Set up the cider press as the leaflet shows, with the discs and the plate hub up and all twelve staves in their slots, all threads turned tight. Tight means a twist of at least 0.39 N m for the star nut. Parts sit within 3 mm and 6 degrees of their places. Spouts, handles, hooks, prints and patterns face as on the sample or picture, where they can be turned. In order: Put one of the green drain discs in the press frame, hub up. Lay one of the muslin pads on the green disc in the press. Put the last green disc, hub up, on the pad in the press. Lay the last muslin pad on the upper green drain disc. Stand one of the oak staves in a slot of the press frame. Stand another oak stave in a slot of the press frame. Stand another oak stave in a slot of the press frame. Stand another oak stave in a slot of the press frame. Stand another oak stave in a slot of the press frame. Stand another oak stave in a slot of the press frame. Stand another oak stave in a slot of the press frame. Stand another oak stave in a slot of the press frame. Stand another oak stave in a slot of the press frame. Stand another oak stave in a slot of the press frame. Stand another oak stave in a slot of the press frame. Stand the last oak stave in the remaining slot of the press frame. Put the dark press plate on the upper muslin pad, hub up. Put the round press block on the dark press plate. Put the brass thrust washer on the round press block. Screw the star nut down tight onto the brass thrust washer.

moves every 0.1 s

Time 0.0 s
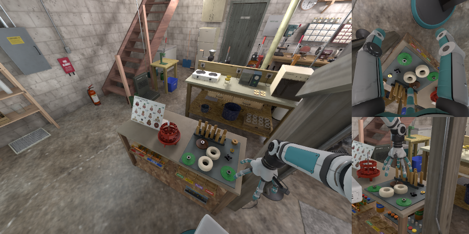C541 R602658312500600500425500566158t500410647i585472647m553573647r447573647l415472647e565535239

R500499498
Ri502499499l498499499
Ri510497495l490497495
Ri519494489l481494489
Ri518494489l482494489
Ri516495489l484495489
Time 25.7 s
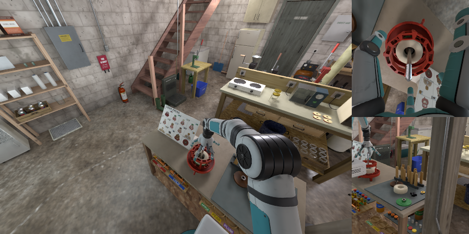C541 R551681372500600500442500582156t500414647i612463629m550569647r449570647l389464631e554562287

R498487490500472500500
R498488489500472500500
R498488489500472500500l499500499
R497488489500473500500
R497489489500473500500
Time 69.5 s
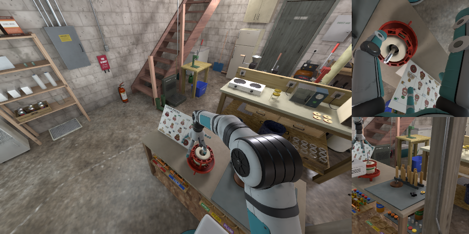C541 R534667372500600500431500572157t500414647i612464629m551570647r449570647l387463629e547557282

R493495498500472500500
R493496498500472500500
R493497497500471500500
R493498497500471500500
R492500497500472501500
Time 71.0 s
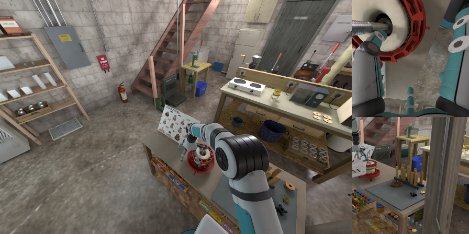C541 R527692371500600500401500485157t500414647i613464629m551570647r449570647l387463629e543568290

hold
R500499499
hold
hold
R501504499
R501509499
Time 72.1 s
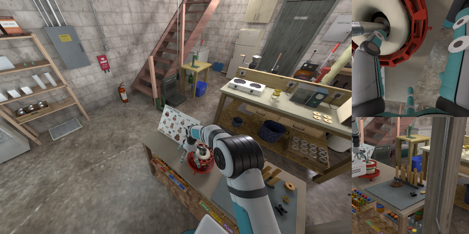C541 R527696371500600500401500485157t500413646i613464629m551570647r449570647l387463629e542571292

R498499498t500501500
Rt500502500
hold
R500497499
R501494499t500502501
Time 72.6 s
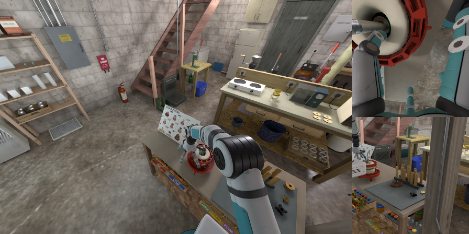C541 R527696371500600500401500485156t500414646i613464629m551570647r449570647l387463629e542571292

R501491499
R502489498t500500501
R501492499t500499500
R501496499
hold
hold
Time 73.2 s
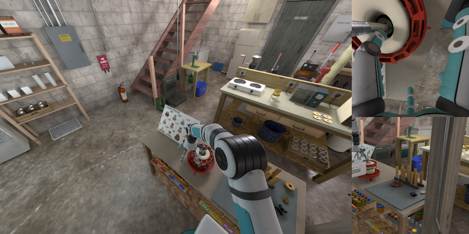C541 R527693371500600500401500485156t500414647i613464629m551570647r449570647l387463629e543569291

hold
R500491498t500503500m498498500r502498500
R500481498t500507500m496495500r504495500
R500470498t500509500m494492500r505492500
R500463499t500510500m494491500r506491500
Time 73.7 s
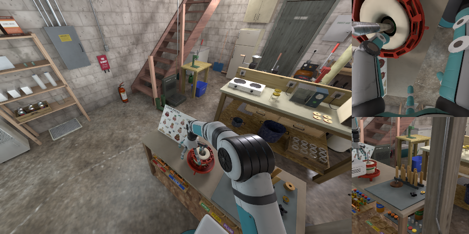C541 R527684371500600500401500485141t500422647i613464629m546563647r454564647l387463629e543565288

R500459499t500507500m494491500r506491500
R501458498t500506500m494491500r506492500
R507462498500504500500t500505500m494491500r506491500
R516469498500510500500t500505500m494491500r506491500
R528479497500518500500t500506500m493491500r506491500
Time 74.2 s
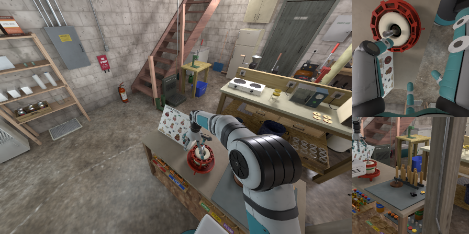C541 R532665371500600500400500496113t500432647i613464629m537550647r463551647l387463629e546557281

R538486496500524500500t500508500m493491500r507491500
R544493496500527500500t500508500m493491500r507491500
R545497497500528500500t500508500m493491500r507491500
R544501496500529500500t500508500m493491500r507491500
R544502496500529499500t500508500m493490500r507490500
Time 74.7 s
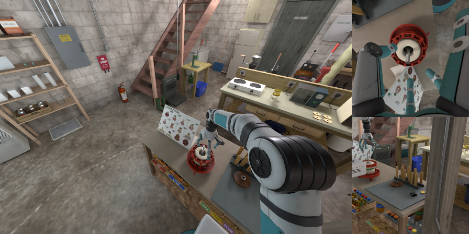C541 R555663370499600500411499546084t500444647i613464629m527538647r472538647l387463629e555554278

R544504496500529499500t500509499m493490499r507490499
R545505496500528500500t500510499m493490499r507490499
R545506496500528500500t500511500m493490500r507490500
R544507496500529500500t500511500m493491500r507490500
R544508496500529499500t500511500m497496500r503496500
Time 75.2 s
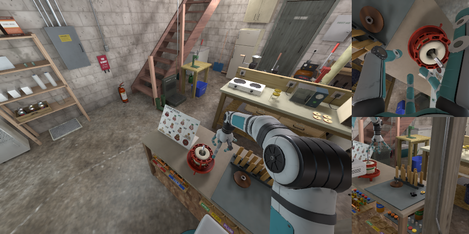C541 R579667368499600500449500586050t500459647i613464629m517524647r482524647l387463629e564555279

R545508497500528499500t500511500m497496500r503496500
R544509497500528500500t500511500
R544510496500528500500t500501499m499498499r502498499
R544510496500528499500t500504498i498501502m496495498r504495498l501500501
R545511496500529499500t500502500i501500500m500499500r501499500l500500499
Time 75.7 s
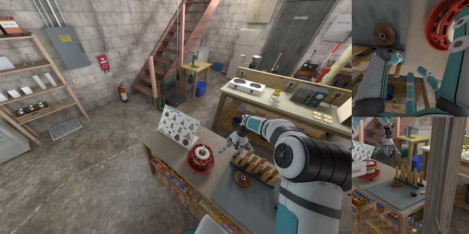C541 R603673367500600500500500600037t500469645i612464630m514520646r486520646l388463630e574560282

R545513496501529500500
R544515496501528500500t500502501m501502501r499502501l499500499
R544518496500528500500t500501500m499500500r500500499
R543521496500528499500t500504498i497501503m497497498r502497498l498500499
R539527496500525499500t500502500i499500500m501501500r499501500l497499497
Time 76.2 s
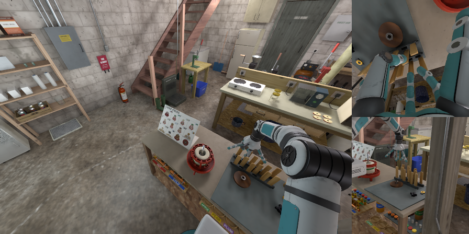C541 R627683365500600500551500586033t500473645i612464630m514519646r486519645l389464631e586569285

R532530497500521500500t500503499i499500501m499498499r501498500l498499498
R520526497501513500500t500505498i497501503m498496498r503496498l502500502
R509519498501505499500t500509496i494502505m495493496r505493496l506502505
R501509498t500498501i501500499m502503501r498503501l499500499
R499502499i503499497
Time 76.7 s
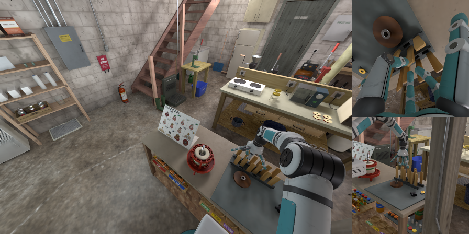C541 R634694365500600500564500577026t500478644i609465632m512517644r488517644l390464632e592578288

R500499499500500500500t500494503m504506503r496506503
hold
hold
hold
R501504499501497500500t500503500m498498500r502498500
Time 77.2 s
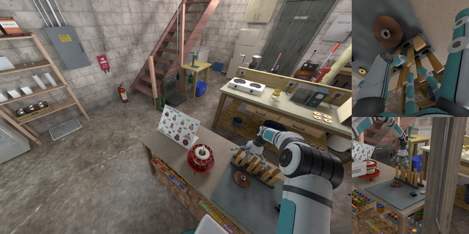C541 R635694365500600500564500577036t500474646i612464629m515521646r485521646l387463629e592578288

R503510499501494500500t500504500m498497500r502497500
R503514499500495500500t500504500m498496500r502496500
R502514500500497500500t500504500m498496500r502496500
R501511499500498500500t500504500m497496500r503496500
R500507498t500504500m497496500r503496500
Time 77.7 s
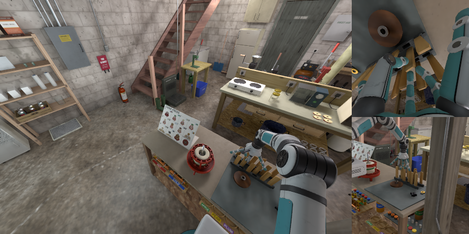C541 R636701365500600500558500581024t500480646i612464629m512516647r488516647l387463629e594583290

Rt500504500m497496500r503496500
Rt500504500m497496500r503496500
R500499499t500504500m497496500r503496500
Rt500504500m497496500r503496500
Rt500504500m497496500r503496500
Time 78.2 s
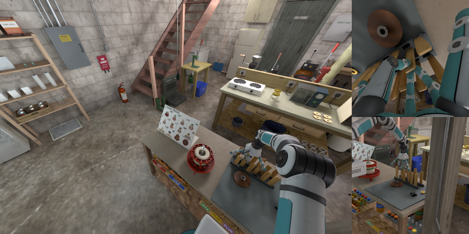C541 R635702365500600500558500581011t500486646i612464629m508511647r492511647l387463629e594583290

R500498498t500504500m497496500r503496500
R500491498t500501499m499499499r501499499
R500484499t500505497i498500501m497496497r503496497l502501502
R500477499t500509494i494502505m495493494r505493494l506502505
R500470498t500511494m494492494r506492494
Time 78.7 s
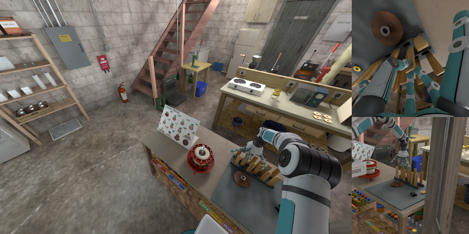C541 R635695365500600500558500581008t500487646i609465632m507509646r493509646l390465632e593580289

R499457499i494502505l506502505
R497444500500499500500i494502505l506502505
R492437501500497500500i494502505l506502505
R487437501500495500500i494502504l506502504
R478440504500492500500i494502504l506502504
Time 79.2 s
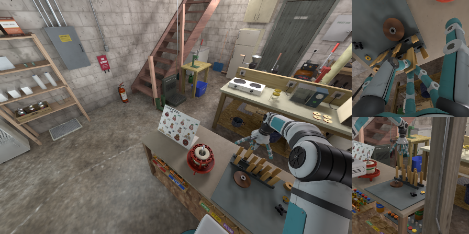C541 R631664366500600501553499585007t500487646i601467639m507509646r493509646l399467639e588566282

R469445507500489500500i493502504l507502504
R459457510499486500500i493502504l507502504
R451470511499483500500t500510494i493502504l507502504
R444484514500480501500i493502503l506502503
R440493515500478501500l505502503
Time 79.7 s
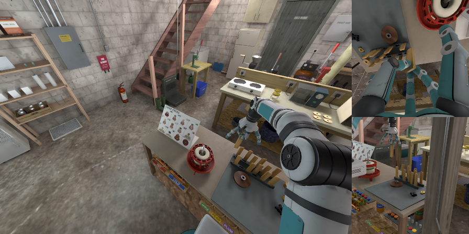C541 R606648374500600500525500597007t500488646i591470644m507509646r493509646l408470644e576558279

R437499515500478500500
R437500515500478500500
R437500515500477501500
R438502515500477501500
R438504515501478500500
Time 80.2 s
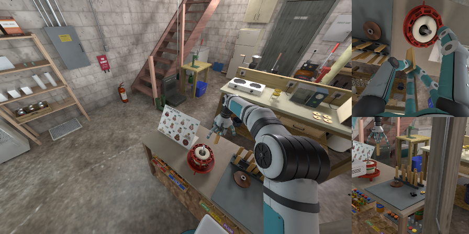C541 R572649383500600500482500598007t500488646i589471645m507509646r493509646l411471645e563559284

R438506514501478500500
R441511513500479501500
R448515512500481501500
R462520509500486500500
R477522505501492500500
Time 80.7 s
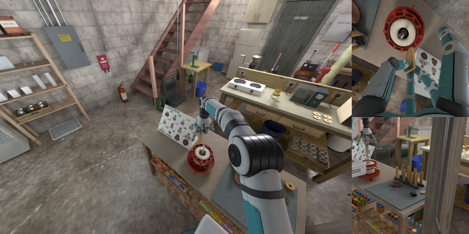C541 R545657390501600500451501587007t500488646i589471645m507509646r493509646l411471645e552567291

R491517501
R498510498500499501500
R500504498
hold
hold
hold
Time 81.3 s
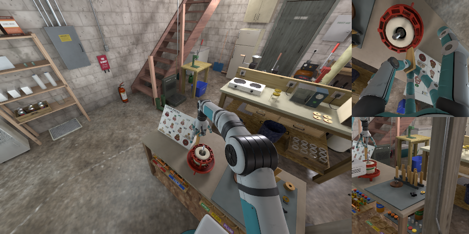C541 R544662390500600500449500586007t500488646i589471645m507509646r493509646l411471645e551570292

hold
Rm496492495r504492495
R501498497
hold
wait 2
R499502499
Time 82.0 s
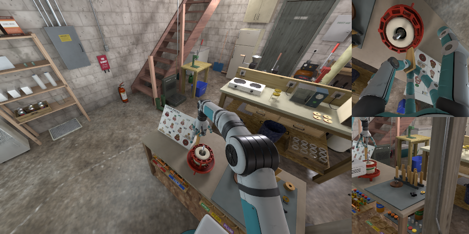C541 R544661390500600500450500586007t500487646i589471645m507509646r493509646l411471645e551569292

R499506499
R499509499
R500510499
R500516498
R500523498
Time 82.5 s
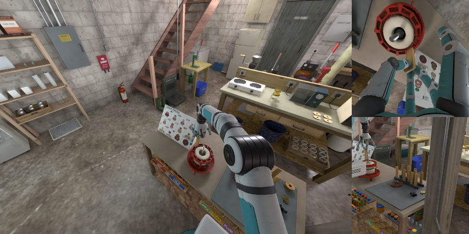C541 R543667390500600500450500586007t500487646i589471645m507509646r493509646l411471645e550572294

R500529498
R500532499
R500531499
R500528498
R500521498
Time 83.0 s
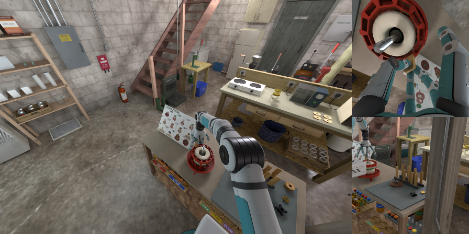C541 R543684390500600500450500586007t500487646i589471645m507509646r493509646l411471645e550578298

R500516498
R500512499
R500510498
R500505498
hold
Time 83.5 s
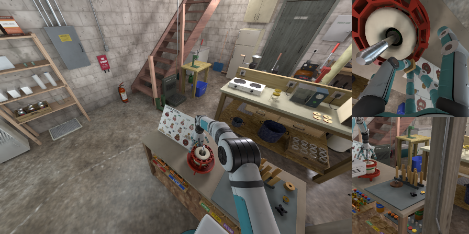C541 R543691390500600500450500586007t500487646i589471645m507509646r493509646l411471645e550582299

hold
R500499499
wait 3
Rt500505497m498496498r502496498
R500498498t500500499m500499500r500499500
Rt500499500m500501500r500501500
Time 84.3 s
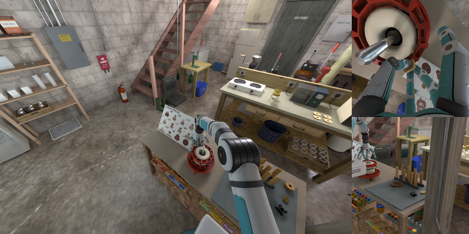C541 R543691391500600500450500586009t500486646i589471645m507509647r493509647l411471645e550582299

R500497498m501501500r499501500
R500493498t500500499
R500488498t500499500i502500499m501501500r499501500l498499499
R500483499t500495500i504499498m504505500r496505500l496499498
R501477498500501500500t500491501i514496493m506508500r495508500l487496492
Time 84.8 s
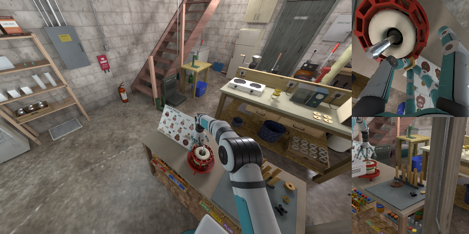C541 R543687390500600500450500586014t500484646i590471644m508511647r491511647l409471645e550580298

R506465497500503500500t500489500i514495492m507510500r493510500l484494489
R513455495500505500500t500493500i516494489r495507500l484495489
R525457492500510500500i511496491l489496491
R537466489500516500500i509497493l492497494
R549478486500522500500
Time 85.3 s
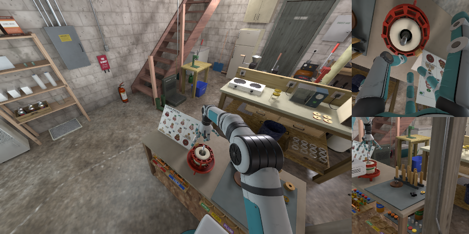C541 R554668388500600500464500593036t500474646i610464632m515521647r485520646l391465632e555569292

R557487484500525500500
R562496482500526500500i501500499l499500499
R562502482500527500500
R561507482500527500500
R561511483500526499500
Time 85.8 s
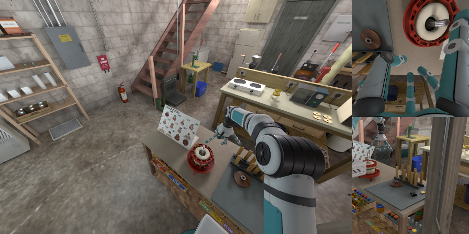C541 R586667379499600500512500599036t500474646i611464631m515521647r485521646l388464630e568563286

R561515483500526499500
R559519483500525500500
R556525484500524500500i503499497
R551531485500522499500
R539537488500517499500
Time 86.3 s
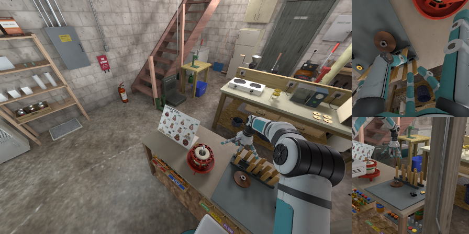C541 R616679371500600500555500583036t500474646i611464630m515521647r485521646l388464629e582569287

R526538492500512499500
R513531495
R505521497501502500500
R501510498
hold
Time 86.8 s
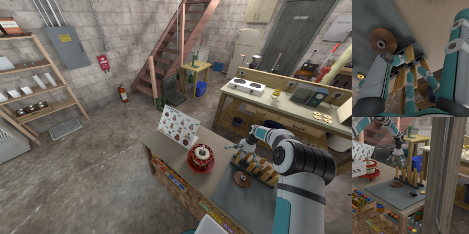C541 R624694369500600500565500576036t500474646i612464630m515521647r485521646l388464629e588577290

hold
hold
R497504497500499500500t500503500i501500499m498497500r502498500
R495509496500497500500t500505500m497496500r503496500
R496514496m497496500
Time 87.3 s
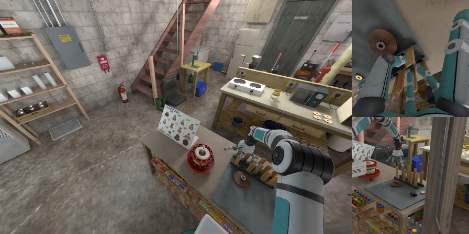C541 R623697368500600500563500578030t500477646i611464631m514519647r486519647l388464629e587577290

R499514498500499499500t500505500m497496500r503496500
R500512498t500505500m497496500r503496500
R500507498m497496500r503496500
R500502498t500505500m497495500r503496500
R500500499t500505500m497495500r503496500
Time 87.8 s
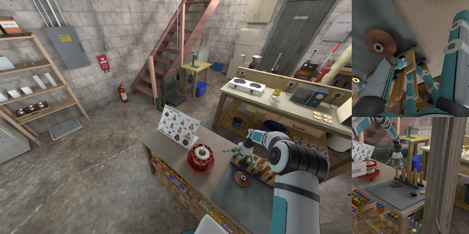C541 R622702368501600500562500578016t500484647i611464631m510513647r490513647l388464629e588580292

R500499499t500505500m497495500r503496500
R500499499500499500500t500505500m496495500r503495500
Rt500501500m497497499r504495499
R500498498t500502499r502498499
R500492498t500506496i500500499m496495496r503496496l502501502
